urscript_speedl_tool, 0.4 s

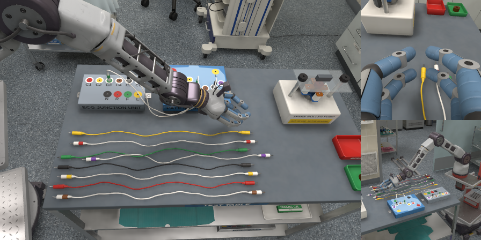R 249 659 466, 90 44 1, 6 -9 -99, 13, tips 18 -14 147, 18 15 147, -18 15 147, -18 -15 146. Base. Camera 767, 6 84 55, 100 -8 0

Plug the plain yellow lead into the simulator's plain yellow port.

speedl(in_tool([-0.123, 0.018, 0.093, -0.17, 0.13, 0.31]), a=5)
rq_move(229)
set_thumb([0.000, 0.000, 0.000])
set_index([0.000, 0.000, 0.000])
set_middle([0.000, 0.000, 0.000])
set_ring([0.000, 0.000, 0.000])
set_base([0.000, 0.000, 0.000])
